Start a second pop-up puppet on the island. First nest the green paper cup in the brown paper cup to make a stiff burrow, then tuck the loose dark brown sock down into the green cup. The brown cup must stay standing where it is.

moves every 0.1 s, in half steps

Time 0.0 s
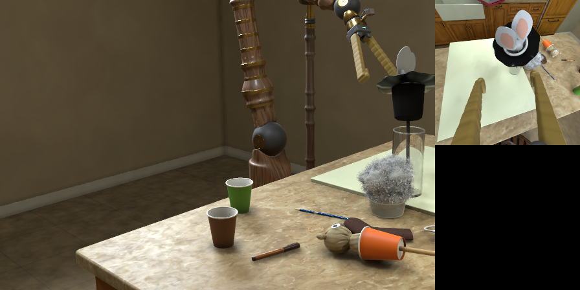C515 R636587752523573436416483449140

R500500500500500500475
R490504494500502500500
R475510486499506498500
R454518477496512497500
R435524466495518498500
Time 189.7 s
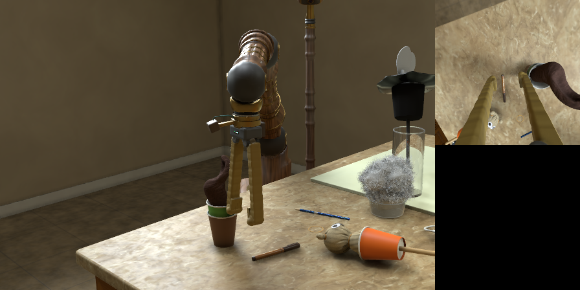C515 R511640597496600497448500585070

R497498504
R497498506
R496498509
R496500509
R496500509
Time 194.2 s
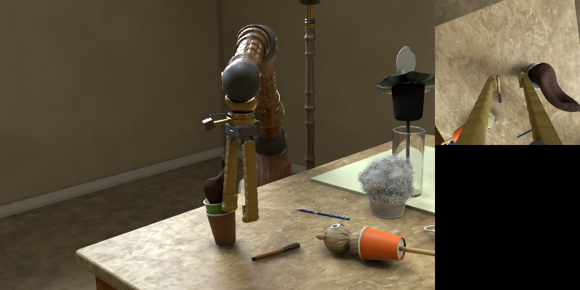C515 R509640601496600497448500585070

R496500509
R493498513
R494500510
R500498500
R503498492
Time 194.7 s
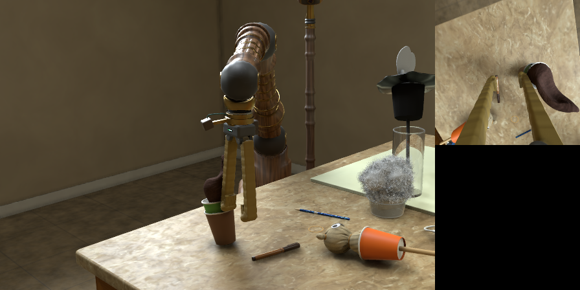C515 R508640603496600497448500585070

R505498488
R506498490
R501500502
R494500510
R493500513
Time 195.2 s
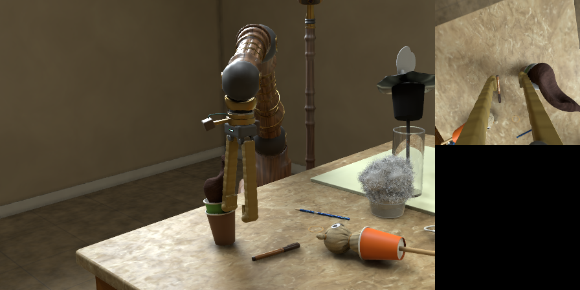C515 R508640602496600497448500585070

R494500510
R497498504
R500498500
hold
hold
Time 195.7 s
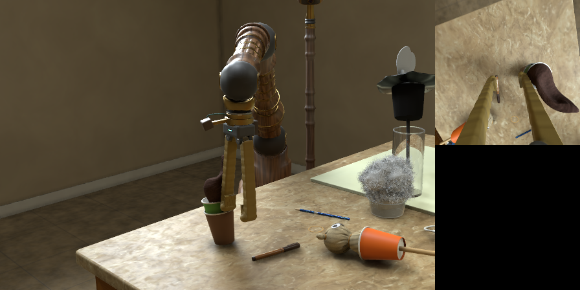C515 R507640603496600497448500585070

R503498494
R509498486
R512500485
R512500489
R503500501
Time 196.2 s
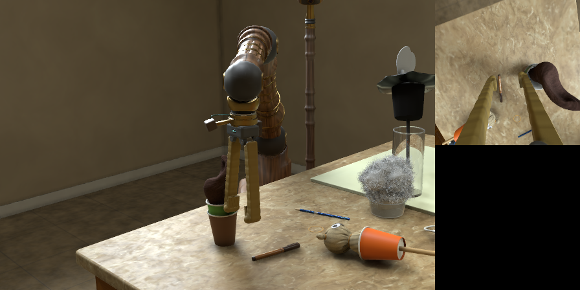C515 R510640600496600497448500585070

R493500513
R484498517
R484498513
R493498499
R505500488
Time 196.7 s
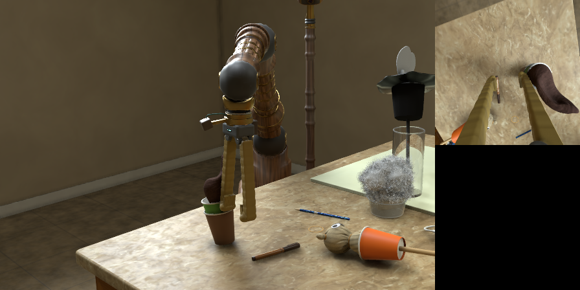C515 R507640602496600497448500585070

R512500485
R516500487
R507500501
R497498515
R490498519
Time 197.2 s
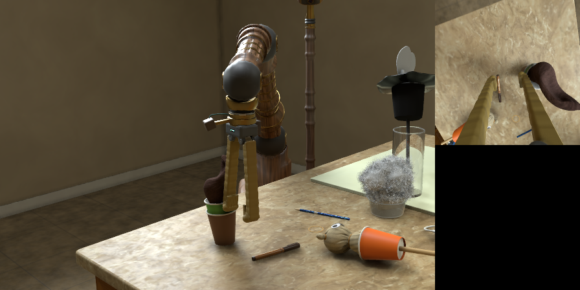C515 R509640602496600497448500585070

R488500515
R492498506
R499498498
hold
hold
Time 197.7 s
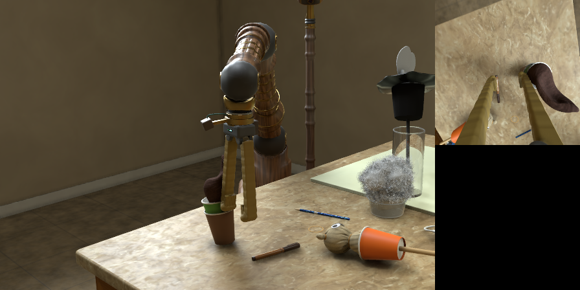C515 R508640603496600497448500585070

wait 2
R503498494
R507498487
R512500485
R512500489
R503500501
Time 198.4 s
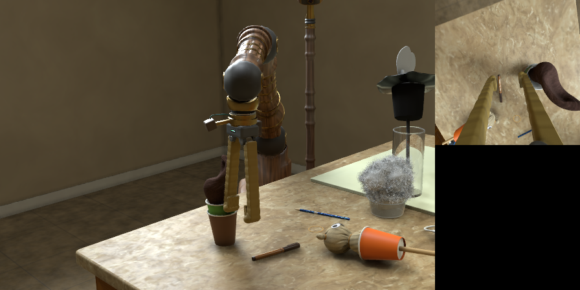C515 R509640601496600497448500585070

R491500514
R486500516
R486500512
R493498499
R504498487
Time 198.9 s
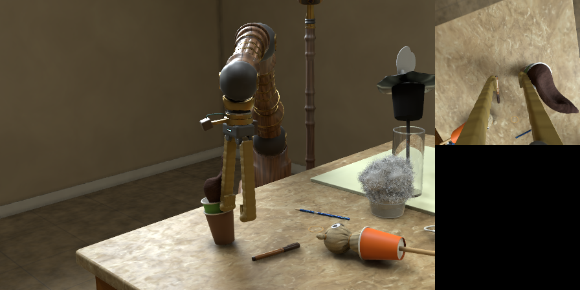C515 R507640603496600497448500585070

R512498485
R514500488
R507500501
R498500517
R491498521
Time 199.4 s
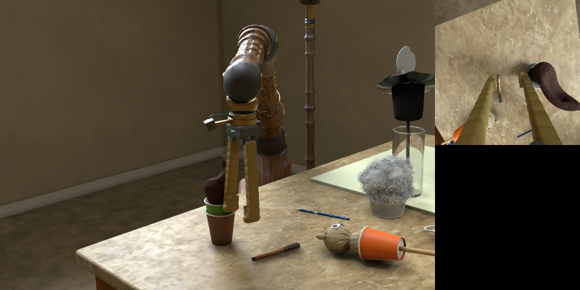C515 R509640602496600497448500585070

R488500515
R491498505
R497498499
R499500498
hold
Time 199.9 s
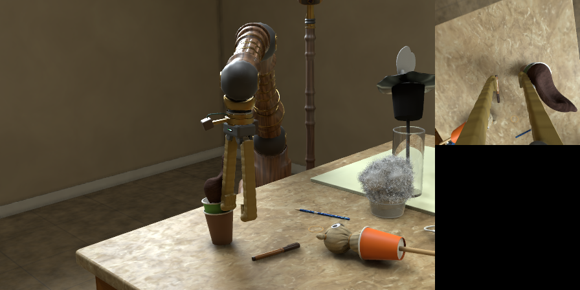C515 R508640603496600497448500585070

hold
hold
R503500494
R507500487
R513500486
R512500489
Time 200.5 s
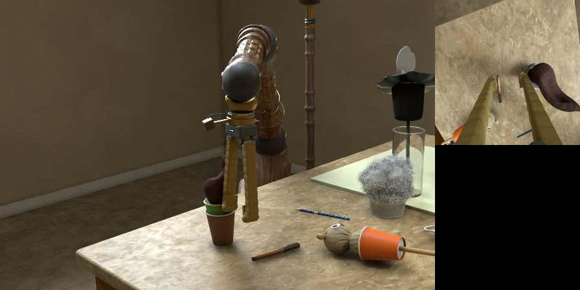C515 R509640601496600497448500585070

R503500501
R490500512
R486498516
R486500512
R493498499
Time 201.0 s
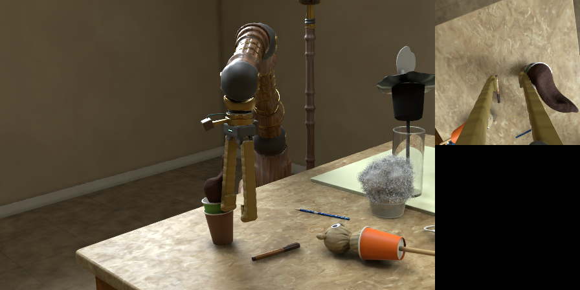C515 R507640603496600497448500585070

R505498488
R512498485
R514500488
R505500502
R497500515
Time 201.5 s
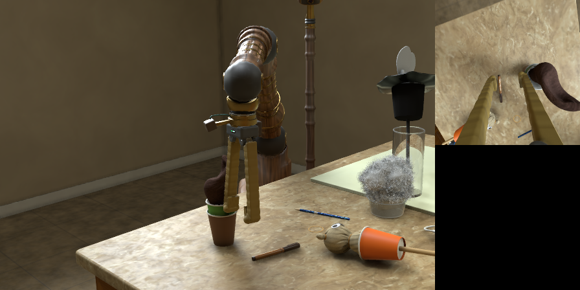C515 R509640601496600497448500585070

R491498521
R490500516
R494498505
R496498497
hold
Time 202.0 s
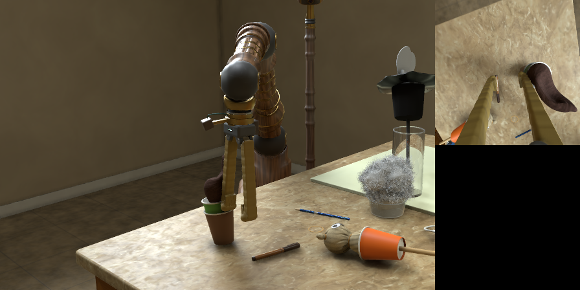C515 R508640603496600497448500585070

hold
hold
R500500500
R503500494
R508498489
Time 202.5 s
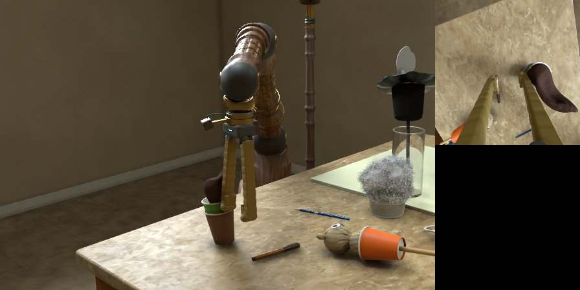C515 R508640603496600497448500585070

R513498486
R512500489
R503502501
R492500511
R485498515
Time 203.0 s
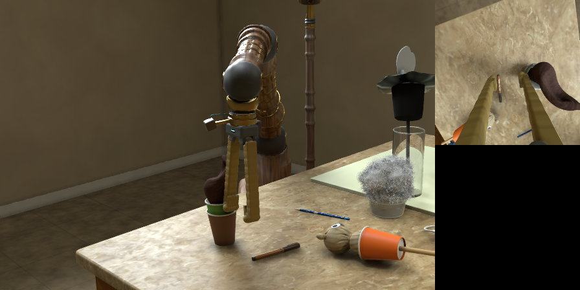C515 R509640602496600497448500585070

R484500513
R494498501
R505498488
R512498485
R514500488
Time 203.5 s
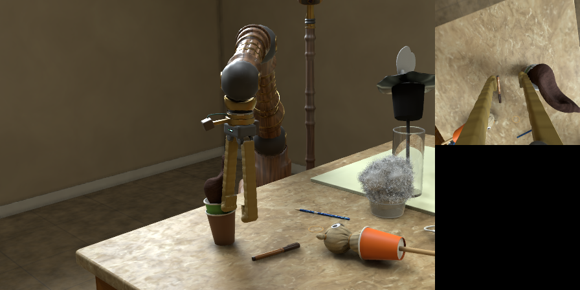C515 R508640601496600497448500585070

R507500501
R497500515
R490498519
R488500515
R494498505
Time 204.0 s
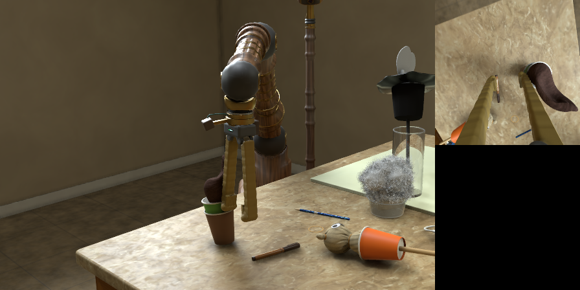C515 R508640603496600497448500585069

R497498499
hold
hold
R500498500
hold
hold
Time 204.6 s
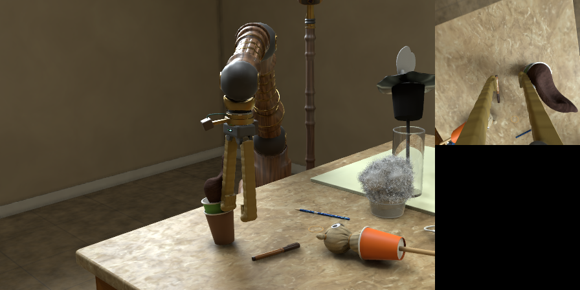C515 R508640603496600497448500585070

R502498495
R505498488
R510500485
R510500485
R509498486
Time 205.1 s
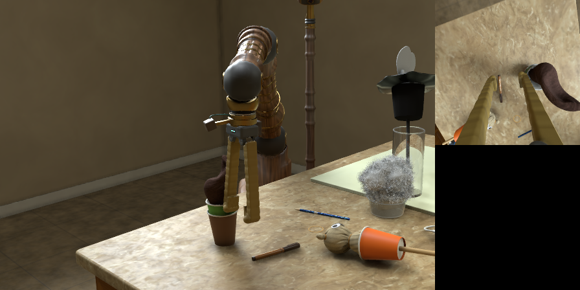C515 R509640600496600497448500585070

R509496486
R509494486
R507490487
R508478489
R508464489
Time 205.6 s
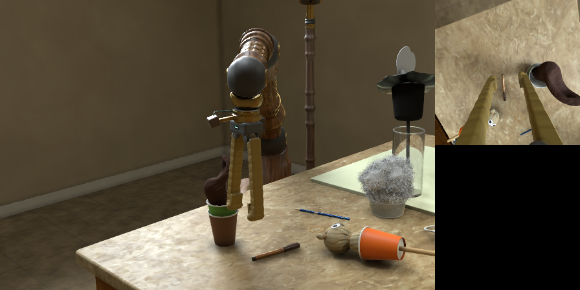C515 R512636596496600497448500585070

R504446491
R503434494
R503426494
R501426497
R493434508
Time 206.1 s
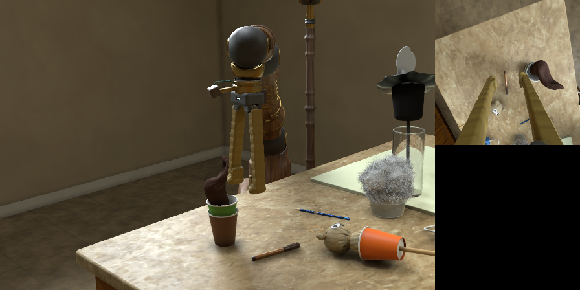C515 R512617595496600497448500585070

R486446521
R476462535
R467478544
R465484550
R469486548
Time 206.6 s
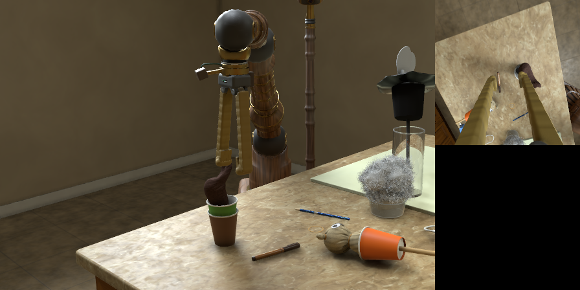C515 R506610604496600497448500585070

R474488536
R482492525
R493496513
hold
R500502500
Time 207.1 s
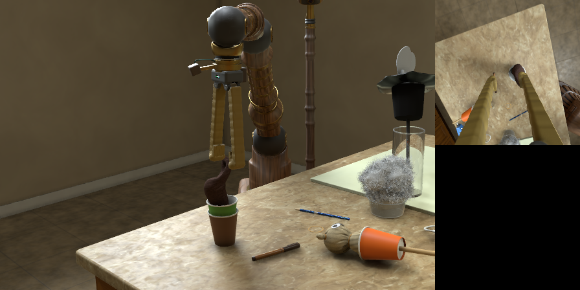C515 R502608610496600497448500585070

hold
hold
R500504500
R500508500
R500510500
R500510500
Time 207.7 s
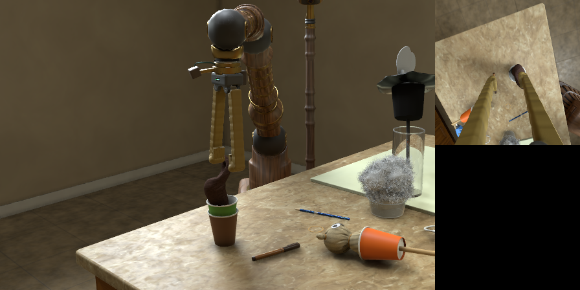C515 R501610610496600497448500585070

R500512500
R500512500
R500510500
R501510502
R501508502
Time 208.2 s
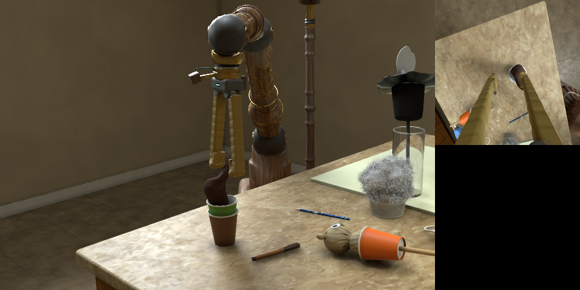C515 R502614610496600497448500585070

R500504500
R500502500
R500504500
R500504500
R500504500
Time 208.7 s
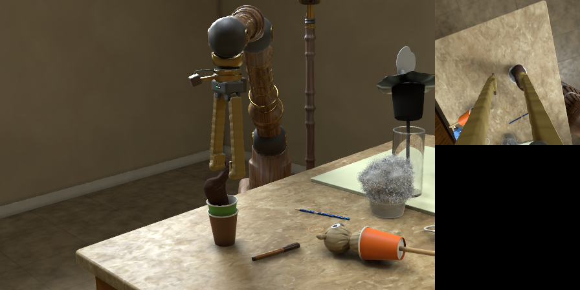C515 R502615610496600497448500585070

R500504500
R500504500
R500504500
R500504500
R500504500
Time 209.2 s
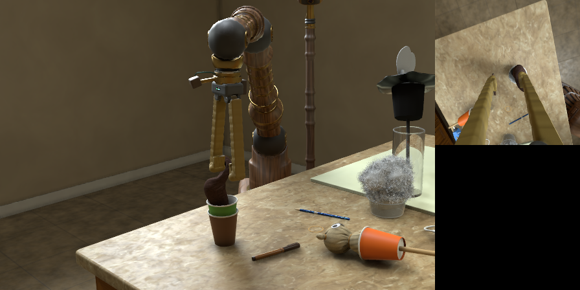C515 R501616610496600497448500585070

R501504502
R501504502
R500504500
R502504499
R502504499
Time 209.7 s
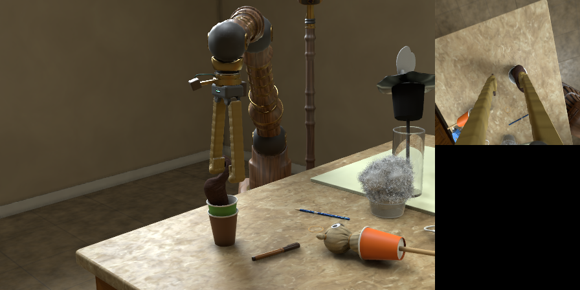C515 R501617610496600497447500585071

R502504499
R502504499
R502504499
R502504499
R504504498
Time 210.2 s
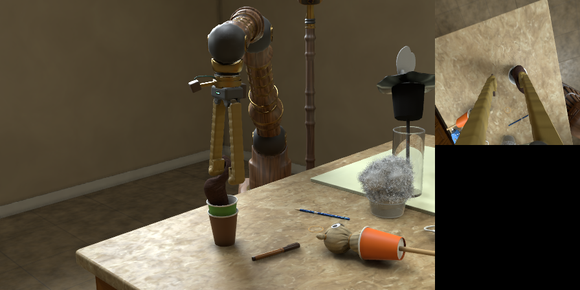C515 R501618610496600497447500585071

R504506500
hold
R504506498
R504506498
R504506498
